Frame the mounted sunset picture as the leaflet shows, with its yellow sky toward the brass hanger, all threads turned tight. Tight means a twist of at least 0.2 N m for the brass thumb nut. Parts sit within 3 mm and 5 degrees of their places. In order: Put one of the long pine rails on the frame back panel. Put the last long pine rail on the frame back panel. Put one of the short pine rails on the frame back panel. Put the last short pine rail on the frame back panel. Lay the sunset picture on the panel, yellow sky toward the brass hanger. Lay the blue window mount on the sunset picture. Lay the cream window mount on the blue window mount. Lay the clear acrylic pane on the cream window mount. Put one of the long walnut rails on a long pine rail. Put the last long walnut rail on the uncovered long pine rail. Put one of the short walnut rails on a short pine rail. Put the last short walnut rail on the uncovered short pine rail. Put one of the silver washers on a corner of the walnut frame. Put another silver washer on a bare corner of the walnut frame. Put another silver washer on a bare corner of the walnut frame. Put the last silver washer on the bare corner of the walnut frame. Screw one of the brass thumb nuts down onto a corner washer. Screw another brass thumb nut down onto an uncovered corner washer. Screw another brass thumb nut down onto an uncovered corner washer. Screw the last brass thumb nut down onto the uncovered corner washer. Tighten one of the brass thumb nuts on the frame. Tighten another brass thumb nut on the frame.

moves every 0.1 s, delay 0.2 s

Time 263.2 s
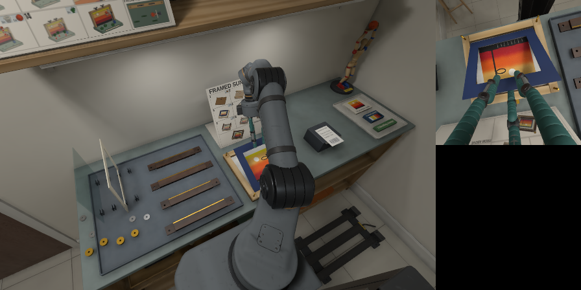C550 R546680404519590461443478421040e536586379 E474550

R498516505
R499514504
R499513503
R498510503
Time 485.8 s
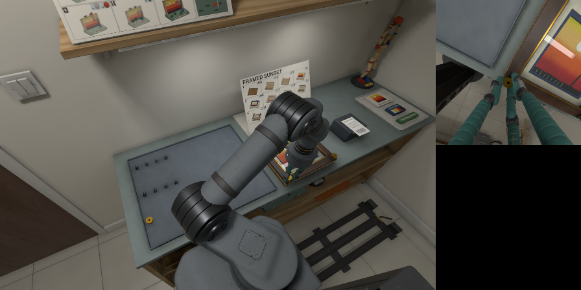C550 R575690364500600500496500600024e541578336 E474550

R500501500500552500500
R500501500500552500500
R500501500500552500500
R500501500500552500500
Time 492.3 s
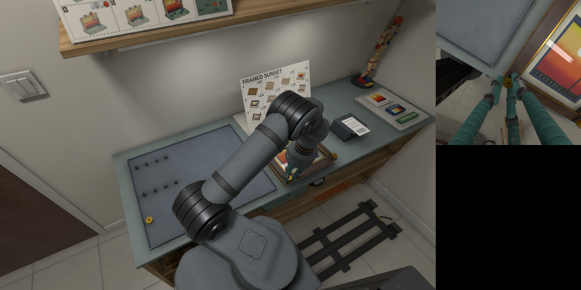C550 R575691364500600500489500599025e541577336 E474550

R500500500500555500500
R500500500500555500500
R500500500500555500500e498504497
R500499500500555500500
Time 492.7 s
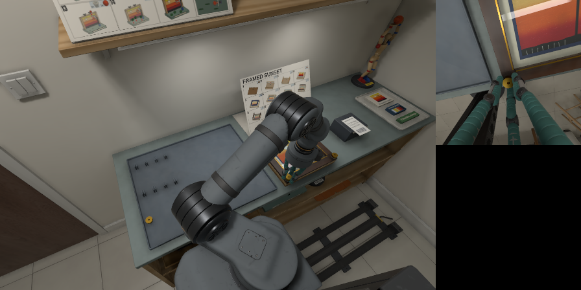C550 R575690364500600500567500575025e541577336 E474550

R500499500500554500500
R500499500500554500500
R500499500500555500500
R500499500500555500500
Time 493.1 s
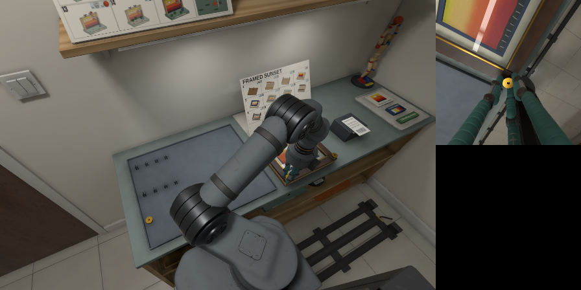C550 R575690363500600500600500501025e540579335 E474550

R500499500500551500500
R500499500500532500500
R500499500500511500500
hold
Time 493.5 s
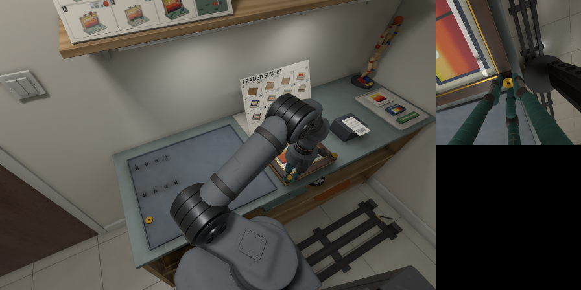C550 R575690363500600500570500428025e540579335 E474550

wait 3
R500498500
hold
hold
R500498500500500500510
R500498500500496500500
R500498500500477500500e498500498
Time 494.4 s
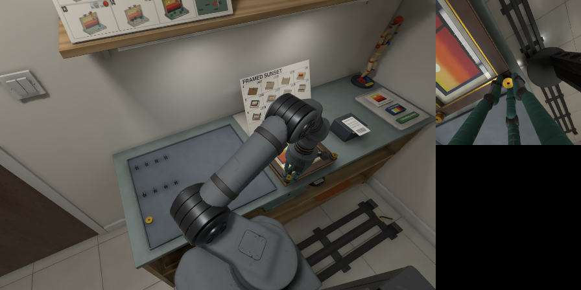C550 R575690363500600500563500422025e540578335 E474550

R500500499500457500500
R500501500500448500500
R500501500500446500500
R500500500500445500500
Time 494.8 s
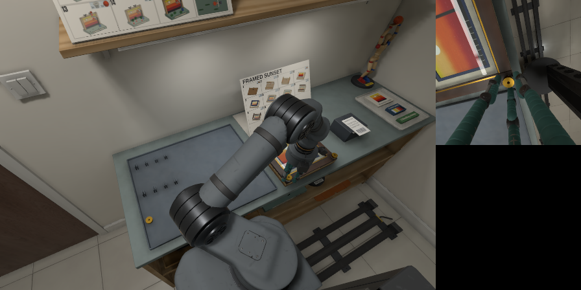C550 R576690363500600500585500447035e540578335 E474550

R500500500500446500500e499500499
R499500500500446500500
R499500500500446500500
R500500500500446500500
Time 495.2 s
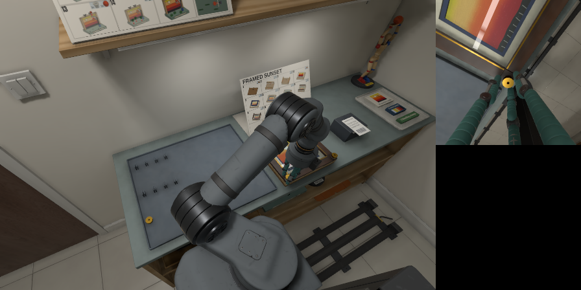C550 R576690363500600500596500526035e540578335 E474550

R500500500500446500500
R501500500500446500500e500502499
R501500500500446500500
R500500500500446500500
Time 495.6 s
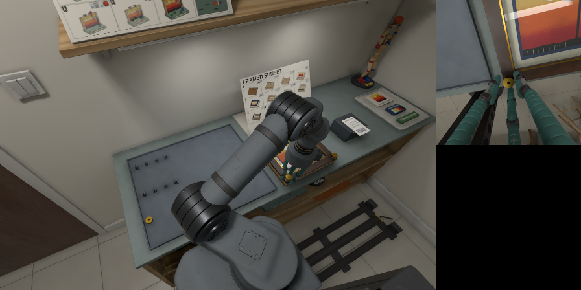C550 R575690363500600500546500589035e540577336 E474550

R500500500500446500500
R500500500500446500500
R500499500500446500500
R500500500500446500500
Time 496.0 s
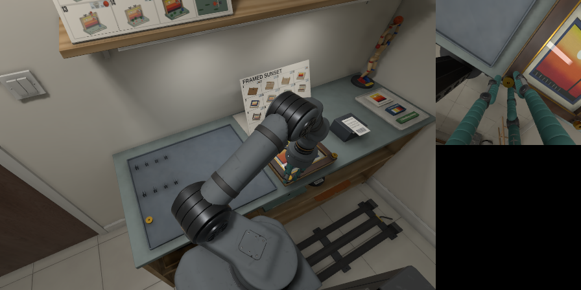C550 R575690363500600500466500594035e541577336 E474550

R500500500500446500500e500502499
R500500500499446500500
R500500499499446500500
R500500500500446500500
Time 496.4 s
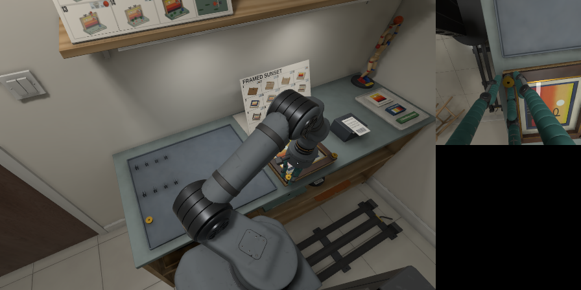C550 R576690363500600500408500539035e541577336 E474550

R500500501500446500500
R500500500500446500500
R500500500500446500500
R500500500500446500500e500500500
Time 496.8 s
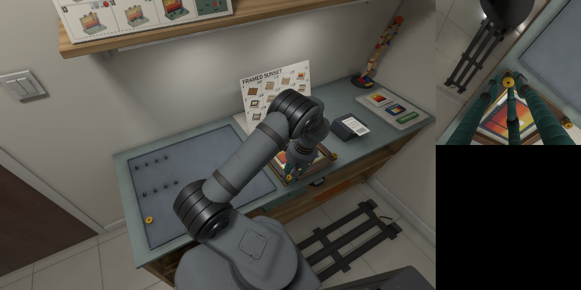C550 R575690364500600500409500459035e541576336 E474550

R500500500500446500500
R500500500500446500500
R500500500500450500487
R500500500500469500500
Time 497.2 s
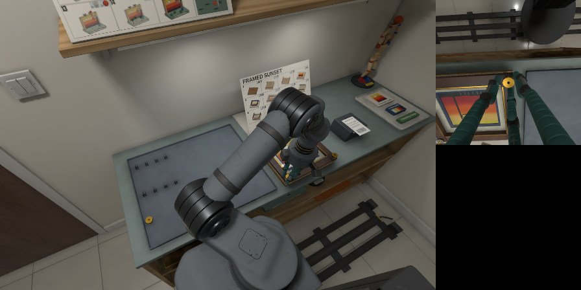C550 R575690364500600500468500405035e542575337 E474550

R500500500500493500500
R500500500500522500500e498502498
R500500500500544500500
R500500500500553500500
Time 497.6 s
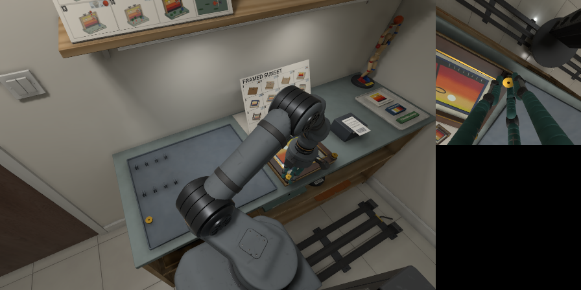C550 R575690364500600500514500401026e542575337 E474550

R500500500500555500496
R500500500500555500500
R500500500500554500500e498502498
R500500500500554500500
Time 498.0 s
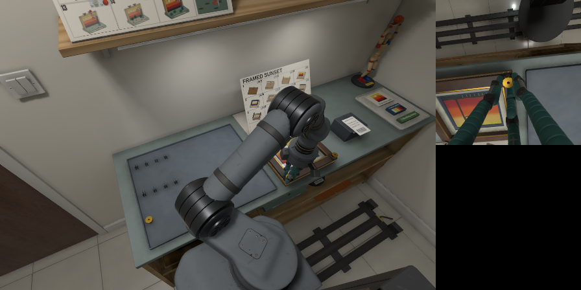C550 R575689363500600500443500418025e541575337 E474550

R500500500500554500500
R500500500500554500500
R500500500500554500500
R500500500500555500500e498502498
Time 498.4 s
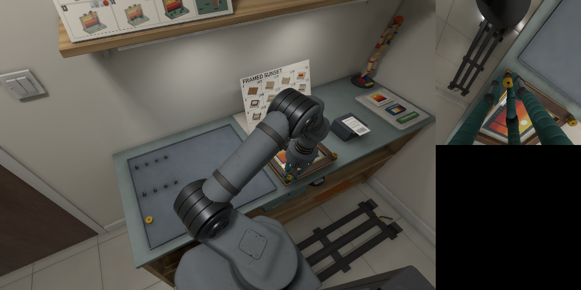C550 R575690364500600500401500486025e541576336 E474550

R500500500500555500500
R500500500500554500500
R500500500500554500500
R500500500501555500500
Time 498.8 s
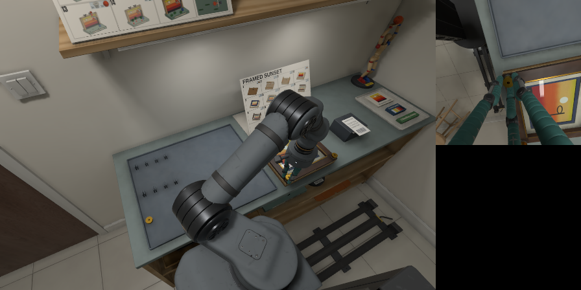C550 R575690364500600500423500563025e541577336 E474550

R500500500501554500500e499503497
R500500500500554500500
R500499500500554500500
R500499500500555500500
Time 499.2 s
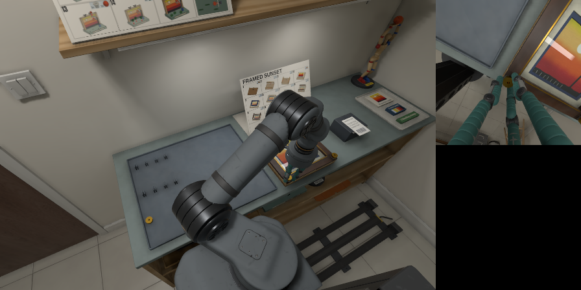C550 R575690363500600500494500600025e541577336 E474550

R500499500500554500500
R500499500500554500500e499502499
R500499500500554500500
R500499500500555500500
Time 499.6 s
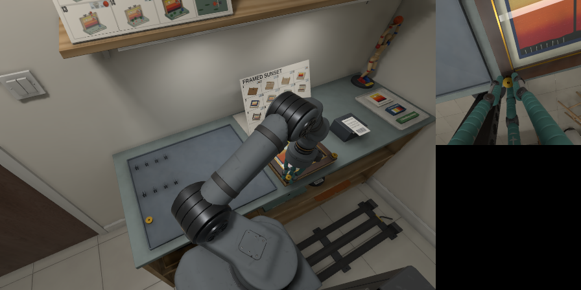C550 R575690363500600500569500572025e540578336 E474550

R500499500500555500500
R500499500500554500500
R500499500500554500500e498503497
R500499500500554500500
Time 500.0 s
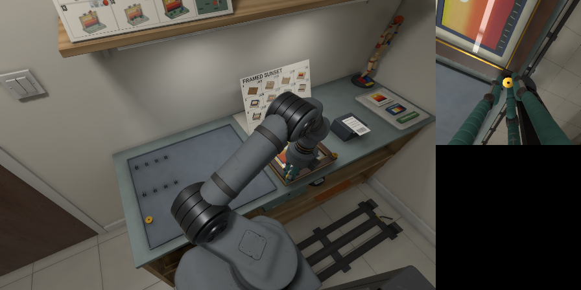C550 R575690363500600500600500498025e540578335 E474550

R500499500500550500500
R500499500500532500500
hold
hold
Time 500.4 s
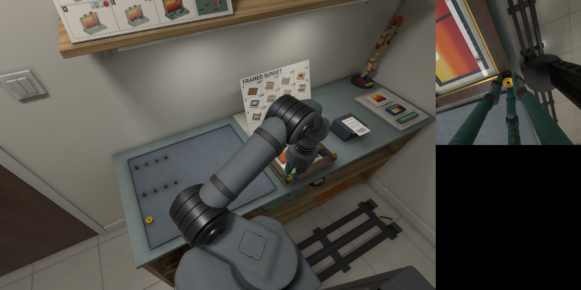C550 R575690363500600500568500427025e540579335 E474550

hold
R500499500500500500510
R500499500500496500500
R500499500500477500500
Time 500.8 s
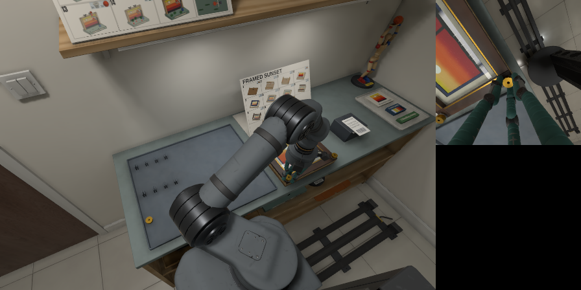C550 R575690363500600500561500420025e540579335 E474550

R500501500500457500500
R500501500500447500500
R500500499500446500500
R500500500500446500500e499501499
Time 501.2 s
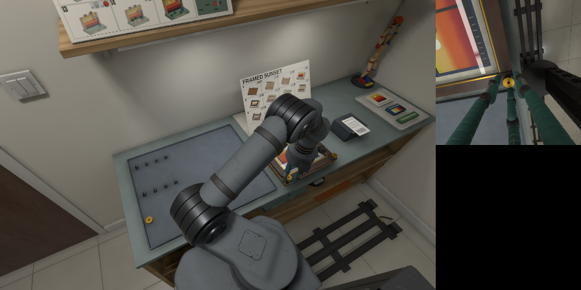C550 R576690364500600500589500454035e540578335 E474550

R500500500500446500500
R500500500500446500500
R500500500500446500500
R500500500500446500500
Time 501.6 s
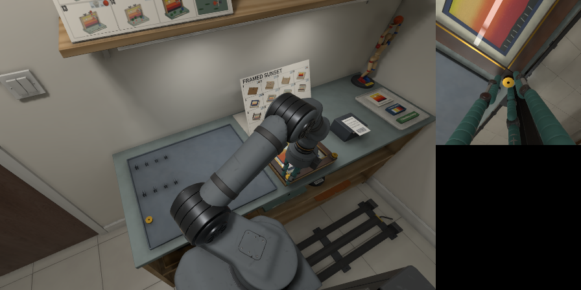C550 R576690363500600500594500534035e540578335 E474550

R500500500500446500500
R500500500500446500500e500500500
R500500500500446500500
R500500500500446500500
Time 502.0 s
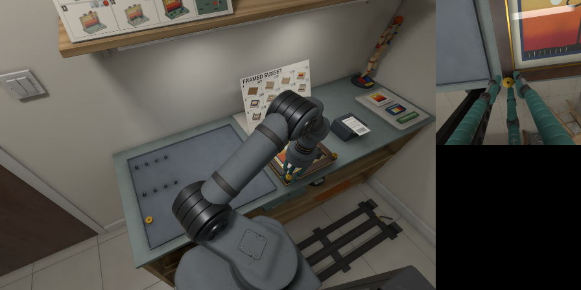C550 R576690364500600500539500592035e541577336 E474550

R500500500500446500500
R500500500500446500500e501501500
R500500500500446500500
R500500499499446500500
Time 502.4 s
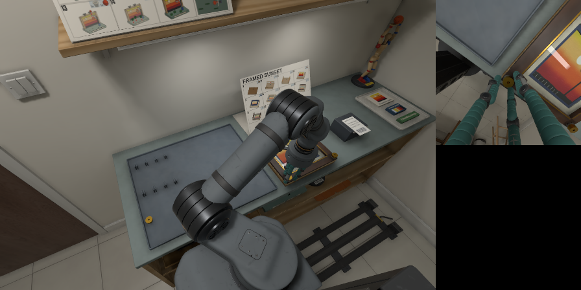C550 R575690363500600500459500591035e541576336 E474550

R500500500499446500500
R500500501500446500500
R500500500500446500500e500500500
R500500499500446500500
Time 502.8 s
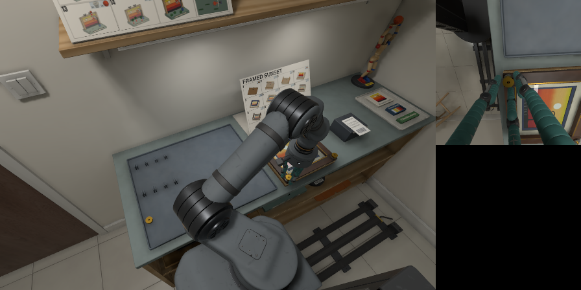C550 R575690364500600500405500532035e541576336 E474550

R500500500500446500500
R500500500500446500500
R500500500499446500500e499501500
R500500500499446500500
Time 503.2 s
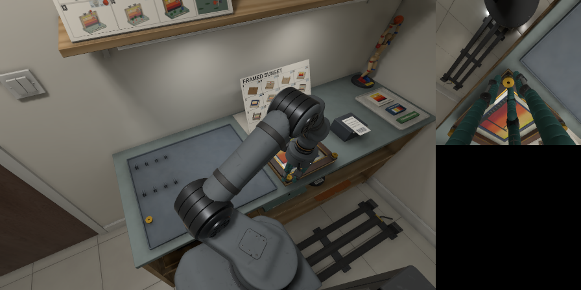C550 R575689364500600500412500452035e541575336 E474550

R500500500500446500500
R500500500500446500500
R500500500500450500487
R500500500500469500500
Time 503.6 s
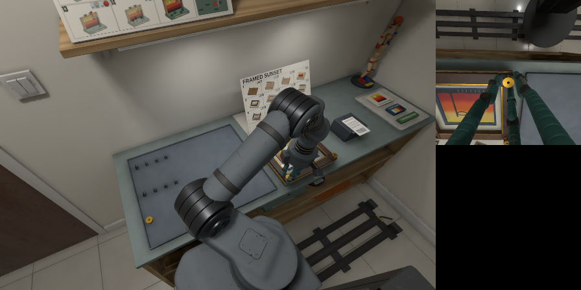C550 R575690363500600500475500403035e542576337 E474550

R500500500500493500500
R500500500500522500500
R500500500500544500500e498502498
R500500500500553500500
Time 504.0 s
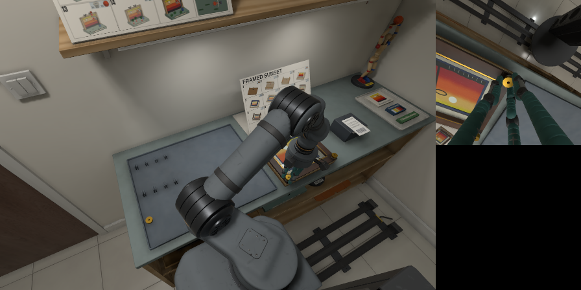C550 R575690363500600500507500400025e542575337 E474550

R500500500500554500496
R500500500500554500500
R500499500500554500500
R500499500500554500500e498504497
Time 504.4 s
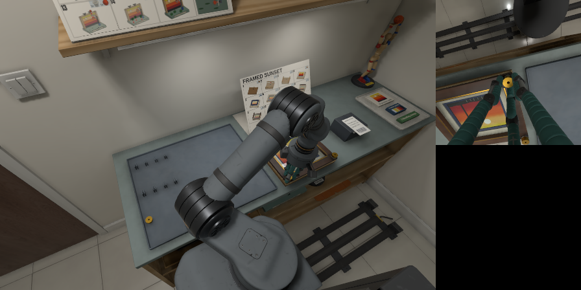C550 R575689363500600500434500425025e541575337 E474550

R500499500500554500500
R500499500500554500500
R500499500500554500500
R500499500500555500500
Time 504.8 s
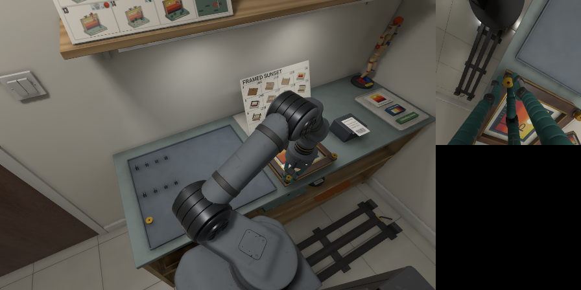C550 R575691364500600500400500497025e541578336 E474550

R500499500500555500500
R500499500500554500500
R500499500500554500500
R500499500500554500500e498504497
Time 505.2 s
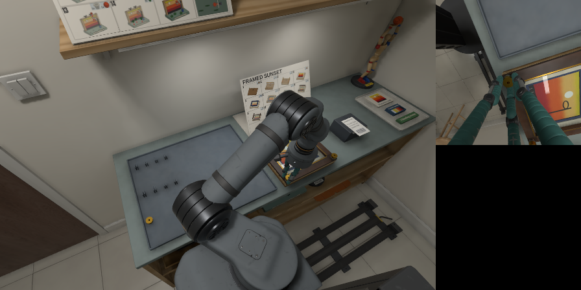C550 R575691363500600500431500572025e541577336 E474550

R500499500500554500500
R500499500500554499500
R500499500500554499500
R500499500500554500500
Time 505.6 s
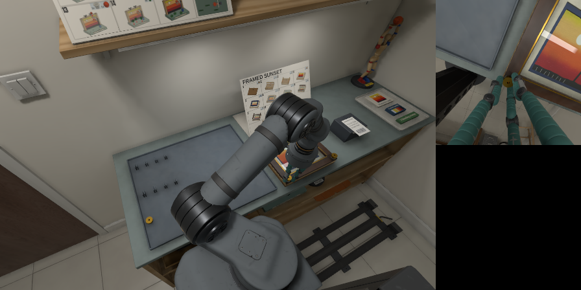C550 R575691364499600500505500600025e541578336 E474550

R500499500500554500500
R500499500500554500500
R500499500500554500500
R500499500500554500500e498503497
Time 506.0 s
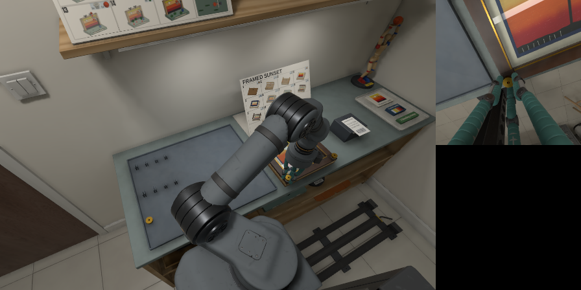C550 R575691363500600500577501564025e541578336 E474550

R500499500500554500500
R500499500500554500500
R500499500500554500500
R500499500500554500500
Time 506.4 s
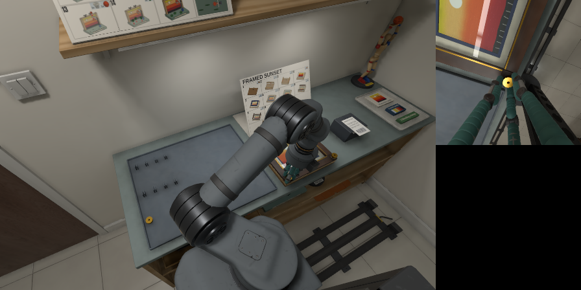C550 R575690364500600500599500487025e540579335 E474550

R500499500500551500500
R500499500500532500500
hold
hold
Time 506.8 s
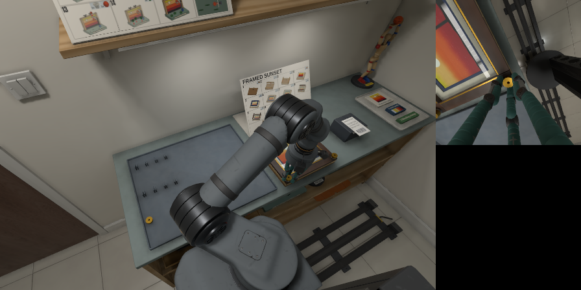C550 R575690363500600500563500423025e540579335 E474550

R500499500500500500500
R500499500500500500510
hold
R500499500500496500500
R500500500500478500500
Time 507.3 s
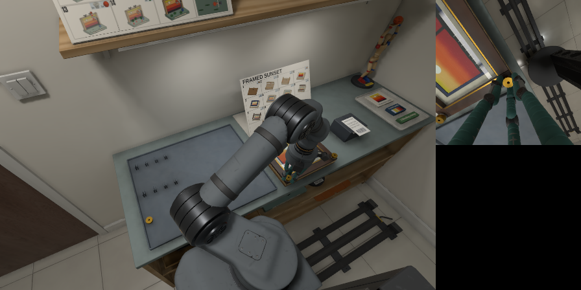C550 R575690363500600500560500420026e540579335 E474550

R500500500500459500500e499503498
R500500500500450500500
R500500499500448500500
R500500500500448500500
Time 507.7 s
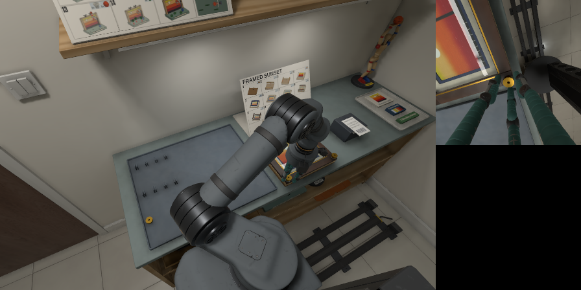C550 R576690364500600500583500444035e540579334 E474550

R500500501500448500500
R500500500500449499500
R500500499500449500500
R499500500500449500500
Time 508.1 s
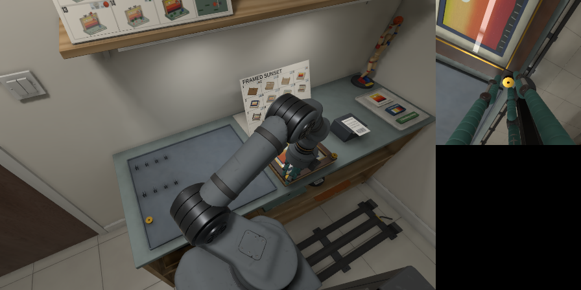C550 R576690364500600500598500519035e540578335 E474550

R500500500500448500500e499500499
R500500500500448500500
R500500500500449500500
R500500500500449500500
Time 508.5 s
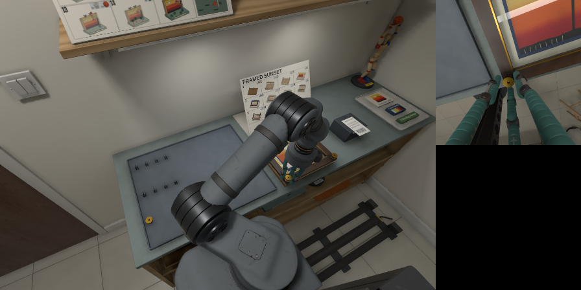C550 R575690363500600500556500583035e540578335 E474550

R501500500500449500500
R500500500500449500500e500501499
R499500500500448500500
R500500500500448500500
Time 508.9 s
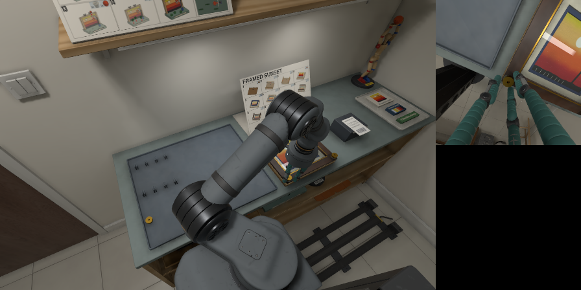C550 R576690363500600500482500598035e541577336 E474550

R501500500499448500500
R500500500499449500500
R499500500500449500500
R500500500500448500500e499500499
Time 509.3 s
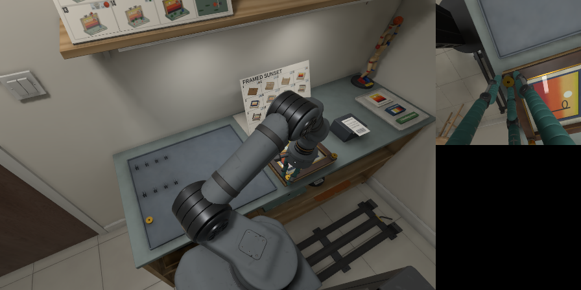C550 R576690363500600500417500556035e541577336 E474550

R501500500500448500500
R500500500500449500500
R500500500500452500487
R500500500499470500500
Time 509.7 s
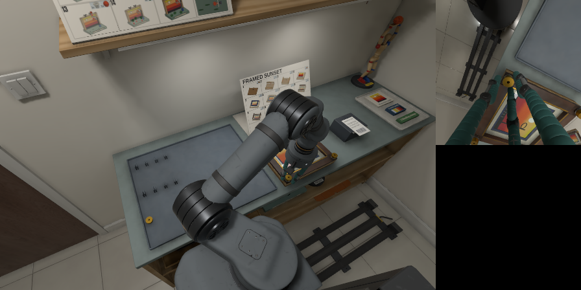C550 R575690364500600500402500481035e541576336 E474550

R500500500499494500500
R500500500500522500500
R500500500501543500500
R500500500500552500500e498503498
